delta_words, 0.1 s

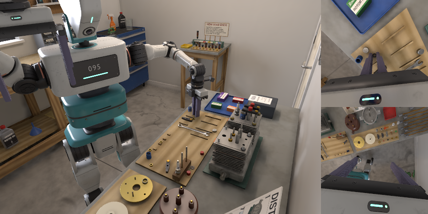R -289 192 448, 0 100 0, -84 0 -55, 128. L 172 631 1000, 0 100 0, 46 0 -89, 15. Base. Camera 652, -2 50 87, 100 5 0

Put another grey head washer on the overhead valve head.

R right 0 L right 1 up 10 near 3 ccw 1 close 4
